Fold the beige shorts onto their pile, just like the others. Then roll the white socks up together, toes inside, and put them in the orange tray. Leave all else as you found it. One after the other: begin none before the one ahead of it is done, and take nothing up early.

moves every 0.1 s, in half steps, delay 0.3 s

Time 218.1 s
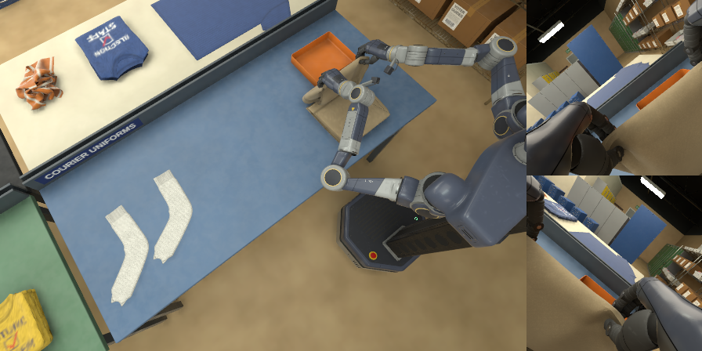C571 R606755466471593524433462564002t520545621i521564626m503560625r487555622l472557609e718719442 L568755436484593534548537420003t516457622i520438626m504439626r487445622l472445609e564745328

R525524467506500506500e522530494 L526522469507500505500
R526524469506500506500e521530492 L526522469507500505500
R527522470506500506500e524534490 L526524469506500503500
R526524469503500505500e523538489 L524524470506500503500
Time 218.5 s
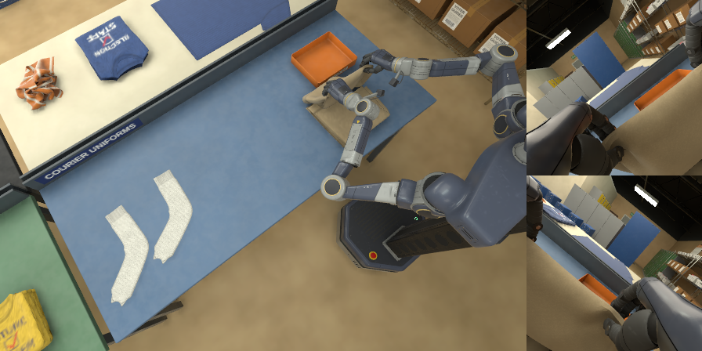C571 R610760460467590528435457563002t520545621i521564626m503560626r487555622l473556609e723725441 L573760431481590538547543423003t516457622i520438626m504439626r487445622l472445609e565752323

R524524470505500504500e521538488 L522522471507500505500
R523524472506500506500e521538485 L522522471506500506500
R523522472506500506500e520538483 L523522472505500504500
R522522473505500504500i499476491e520536483 L522522473506500503500
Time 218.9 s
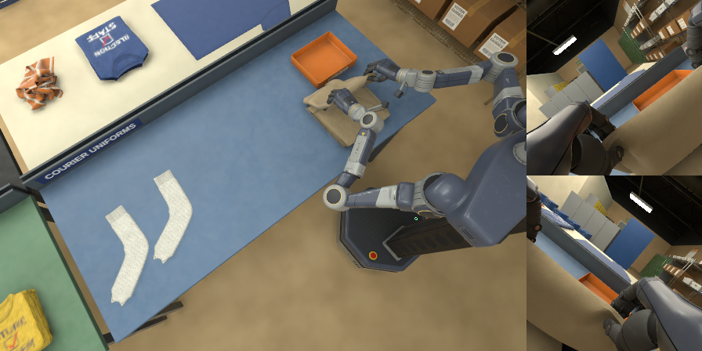C571 R616766453463587532437452561002t520545621i521564626m503560626r487555622l473556609e730734438 L578766424478587544545549425003t516457622i519438626m504439626r487445622l472445609e570762314

R522522473505500504500e518534483 L522522473506500503500
R520520474506500506500e519534482 L520520474506500503500
R519520477503500505500t500523488r500499500 L518520475504500502500
R519518477503500505500m501490495l500499500 L519518477504500502500e521518472
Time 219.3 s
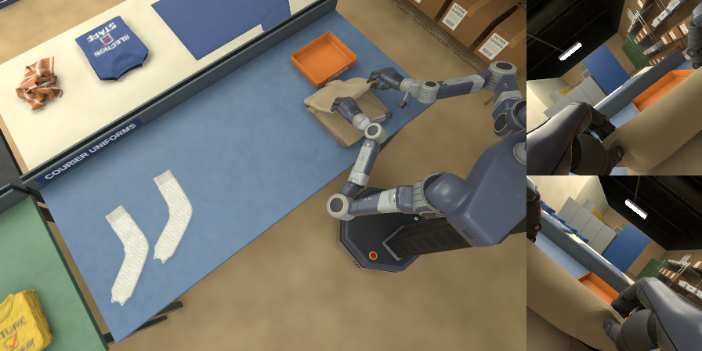C571 R621771448460585535439447559002t520545621i521564627m503560626r487555622l473556609e735742434 L583771418475584548543554428003t516457622i519438626m504439626r487445622l472445609e575768307

R517518478505500504500 L517518478506500503500e521516472
R516516479505500504500 L516518479e522516473
R517516481 L517516481504500502500e521516476
R515516482502500503500 L515514482504500502500e521512476
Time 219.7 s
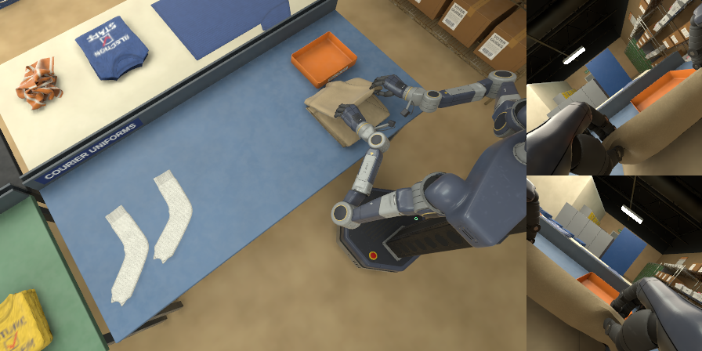C571 R624775443457582538441442557002t520545621i521564627m504560626r487555622l473555609e739749429 L587775413473582551542558430003t516457622i519438626m504439626r487445622l472445609e580773300

R513514483502500503500t499523488 L513514483504500502500e517510478
R512510486504500502500 L511512484504500502500e514508480
R508506490 L508506490e507504489
Le502502499
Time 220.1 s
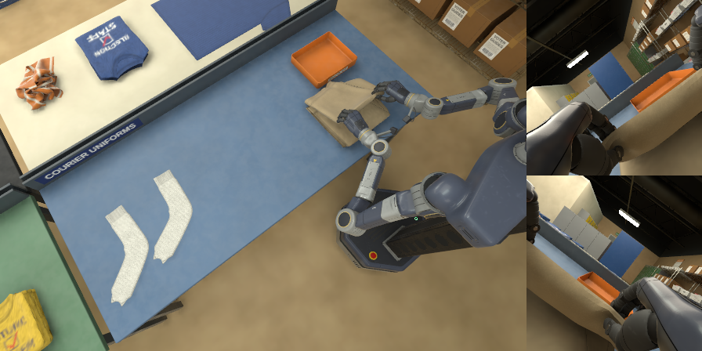C571 R627779440454580540443440555002t520545621i521564627m504560626r487555622l473555609e743754425 L589779410472580553541560432003t516457622i519438626m504439626r487445622l472445609e584776295

L501500497
hold
R501498497
hold
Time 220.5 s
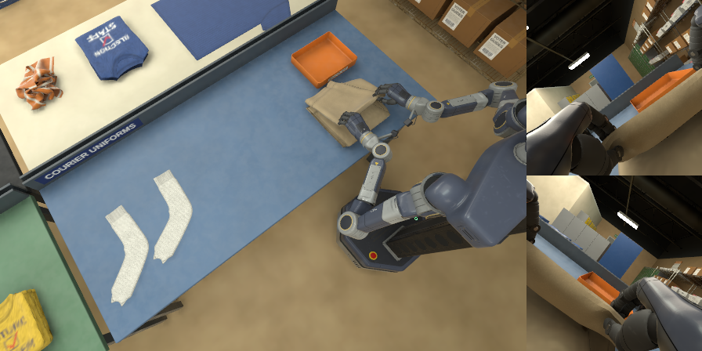C571 R628780439454579540443439555002t520545621i521564627m504560626r487555622l473555609e744755424 L590780409471579554541561432003t516457622i519438626m504439626r487445622l472445609e585777293

R502498496
hold
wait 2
R506504494501500502500 L506504494503500501500
R510510489502500503500 L510510489504498502500
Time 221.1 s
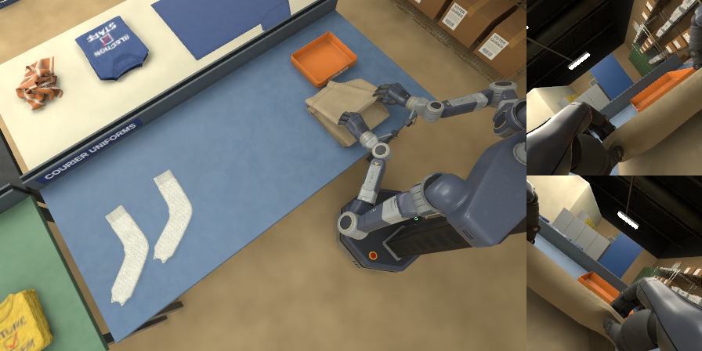C571 R628780439454579540443439555002t520545621i521564627m504560626r487555622l473555609e744755424 L590780409471579554541561432003t516457622i519438626m504439626r487445622l472445609e585777293

R511514484502500503500r500498500 L511514484504498502500
R513516483505500504500 L515516482504500502500
R515518482505500504500 L517518481505500501500
R517520481503500505500 L518520480506500503500
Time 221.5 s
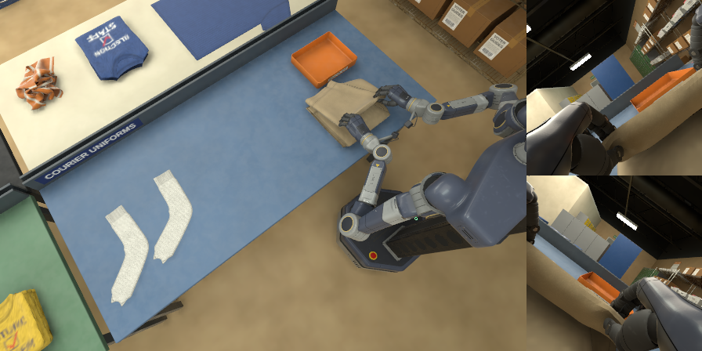C571 R630782437453578541444438554002t520545621i521564627m504560626r487555622l473555609e746757421 L592782407470578555540563434003t516457622i519438626m504439626r487445622l472445609e587778291

R517520478503500505500 L517520478505500504500
R517518478505500504500 L517518478505500504500
R517516481505500504500 L516516479505500504500
R515516482505500504500 L514516480505500501500
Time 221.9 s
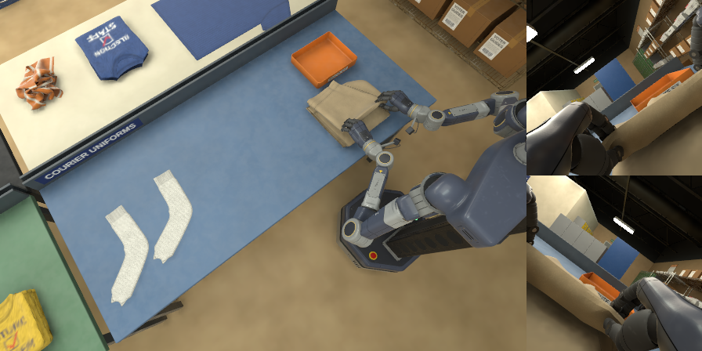C571 R633786433450575544446434552001t520545621i521564627m504560626r487554622l473555609e750761415 L595786403468575558539566436003t516457622i519438626m504439626r487445622l472445609e589778285

R513514483503500505500 L513514483505500501500
R511510484502500503500 L512510486504500502500
L508504490
hold
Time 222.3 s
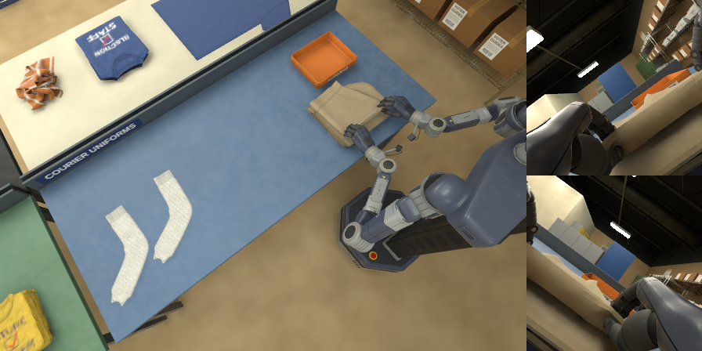C571 R636789430448572546449430550001t520545621i521564627m504560626r487554622l473555609e753763411 L598790400467572561537570439003t516457622i519438626m504439626r487445622l472445609e589776282

hold
hold
hold
R502498496503500501500t499520490i499478492m501491496r501500499l500501500 L502498496t503477488i501520492m501511495l500499500
R504498495t497507497i499486495m501495498r500504499l499504500 L503498494t501490496i501512496m500506497r500498500l500496500
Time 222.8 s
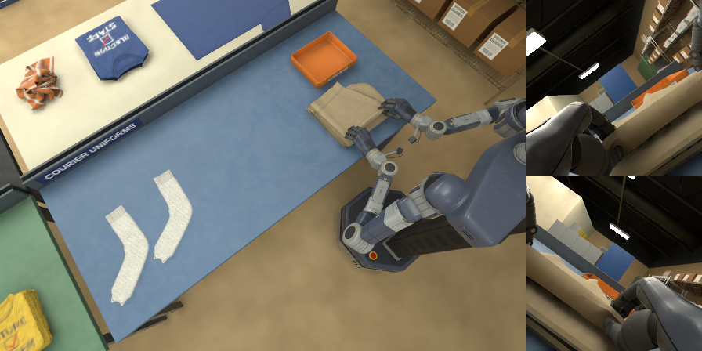C571 R636790429447571546449430550001t520545621i521564627m504560626r487554622l473555609e753763410 L599790399466571562537570439003t516457622i519438626m504439626r487445622l472445609e588776281

R507498491t495488502i500498498m500504499r500511500l500508500 L505498493t499509502i501500499m500497499r500492499l500492500
R508496490t495487503m500502499r500508500l500506500 L508498490t498511502m500499499l499492500
R511496487t495479502i500509499m500511499r501509500l500510500 L511496487t498520501i500491499m500490499r500486499l500486500
R511496484t497487502i500505500m500505500r500504500l500506500 L511494484t499512501i500496500m500497500r500496500l501495500
R512494481t499487501i500511501m500510501r500510500l500512500 L512494481t500513500i500490500m500491500r500491500l500490500
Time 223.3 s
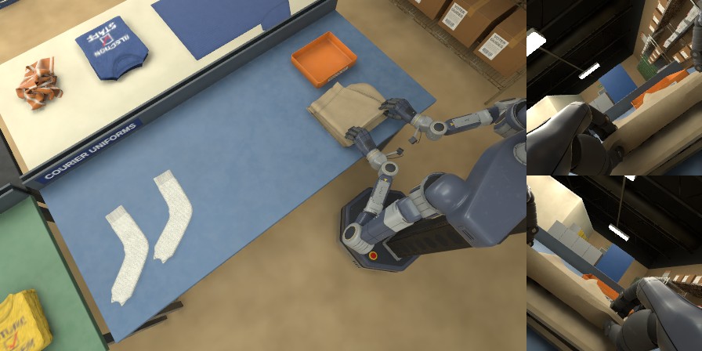C571 R637790428447571547449429549005t519541622i521562626m504560625r487558622l472559609e754763410 L599790398466571562537570439006t517459623i521438626m504439626r487442622l472441609e588776281

R516492479t500498500i500503500m500503500r500505500l500506500 L516492479t500503500i500497500m500497500r500497500l501496500
R519490477t501493499i500510500m500510500r500511500l500512500 L518490475t500508500i500490500m500490500r500489500l500488500
R518488475t501499500i500502500m500502500r500503500l500503500 L518488475t500502500i500497500m500496500r500496500l501496500
R518482475495500496500t501491500i500509500m500509500r500510500l500510500 L518482475496500498500t500509500i500491500m500490500r500490500l500490500e486488499
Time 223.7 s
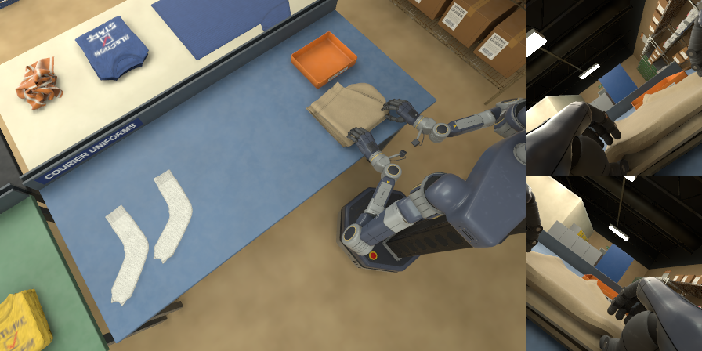C571 R640789424447571547449429549034t514521625i521570625m504571625r487570622l472571610e756762409 L602789394466571562537570439033t515478624i521430625m504430625r487430621l472429610e587774279

R519476477493500492500 L515476475493500495500e477486509
R516470484492502491500t500494500i500506500m500506500 L511472480488500495500e484492509
R513466490489502490500 L507466484486500492500
R509462499487500487500 L499462491485500490500i500499500
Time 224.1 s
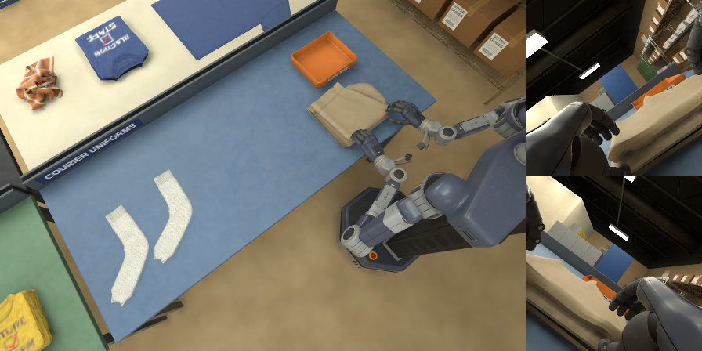C571 R643786420448572546448430550043t515518624i521576625m504576625r487576622l472579610e758760409 L606786390467572561538570439044t515483624i521424625m504424625r487423621l472421610e585772279

R504458507489500485500 L490458499485500490500
R500454516487500487500e478482534 L482454506483500491500
R497454523486500485500 L480452509483500491500
R494460522487500487500 L480458509485500490500
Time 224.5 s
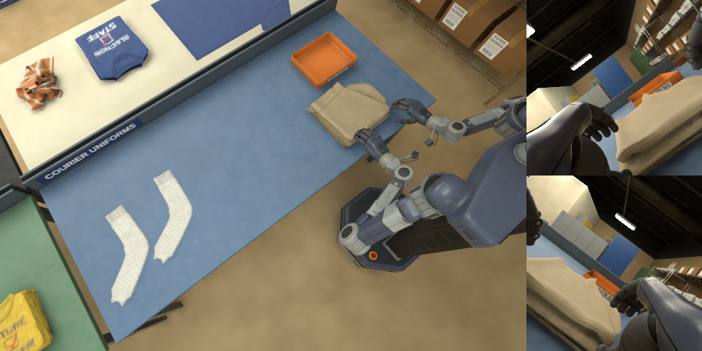C571 R646780418454579540443439555055t515512624i521582625m504582625r488582622l472584610e759757410 L607780386471579554541561432055t515488624i521419625m504418625r487418621l472415610e584772280

R495464519488500488500 L480464509486500492500e530532559
R493466520488500488500 L477468509486500492500e500512572
R491466524486500488500 L475468512483500491500e465488583
R489468525485500486500 L473466518482500490500
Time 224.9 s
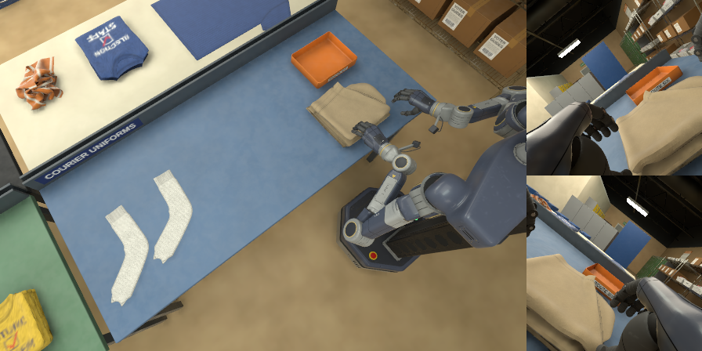C571 R646771422464587532437451561055t515512624i521582625m504582625r488582622l472584610e754753419 L603771388478587543545549425055t515488624i521418625m504418625r487418621l472415610e591780288

R487468529486500485500 L474464522484498489500
R485470530486500485500 L475466521485498490500
R484472528486500488500 L475470521485500490500
R484476528487500487500 L474474522485500490500
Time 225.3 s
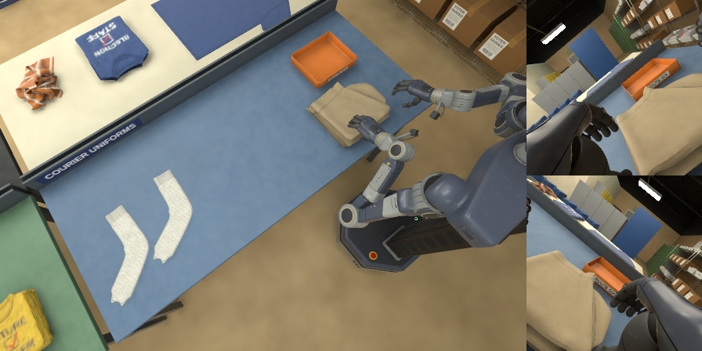C571 R644764427473593523433464565055t515512624i521582625m504582625r488582622l472584610e747745428 L598764391484594531548535419055t515488624i521418625m504418625r487418621l472415610e586778305

R483480526488500488500 L476478523486500492500
R485482525489500490500 L478482522489500493500
R485486522492500491500 L480488521489500493500
R488490519493502492500 L484490516493500495500
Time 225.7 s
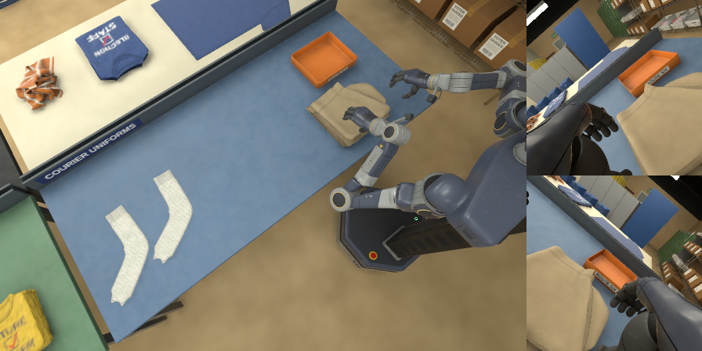C571 R641757435484598512429480568055t515512624i521582625m504582625r488582622l472584610e739734435 L592757396493598518550519416055t515488624i521418625m504418625r487418621l472415610e575766321

R493494509 L492494507496498498500
hold
hold
R483500503499494498500t500495500i500505500m500505500r500505500l500505499e487488505
